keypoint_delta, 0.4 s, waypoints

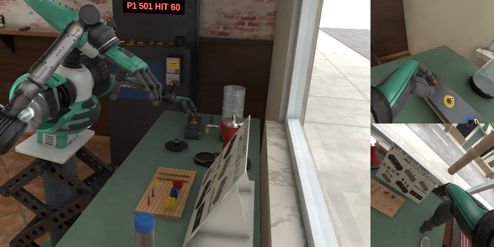R -124 263 858, 0 100 0, 99 0 -16, 96, tips 15 -12 123, 21 106 124, 4 106 125, -13 107 122, -28 104 102. L 61 600 1679, 59 70 -39, -56 1 -83, 3, tips 16 -34 124, 16 -58 125, 7 -45 64, -10 -42 58, -22 -41 53. Base. Camera 669, 1 36 93, 100 -2 0

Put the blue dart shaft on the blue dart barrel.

R500500500t500500500 L500454500495500494504500507t499504500i499494500m499500507r500501505l501503505 B500500500
